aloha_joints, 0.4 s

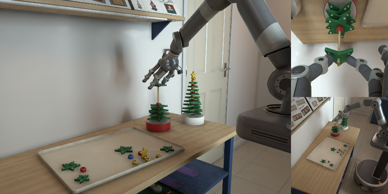R joints -17 23 -21 101 12 29 -112, 748 2 293, 56 0 -83, 1 100 0, 28, tips 0 -25 176, 30 94 177, 0 26 178, -30 94 177. Torso joints 731. Base. Camera -318 916 482, 78 -59 -20, -60 -80 -1
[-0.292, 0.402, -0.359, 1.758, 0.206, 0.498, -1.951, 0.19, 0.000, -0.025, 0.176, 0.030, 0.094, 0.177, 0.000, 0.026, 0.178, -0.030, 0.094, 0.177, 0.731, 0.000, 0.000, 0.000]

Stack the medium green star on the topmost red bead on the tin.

[-0.236, 0.455, -0.291, 1.798, 0.277, 0.383, -1.968, 0.09, 0.000, -0.015, 0.173, 0.030, 0.094, 0.177, 0.000, 0.010, 0.173, -0.030, 0.094, 0.177, 0.731, 0.000, 0.000, 0.000]
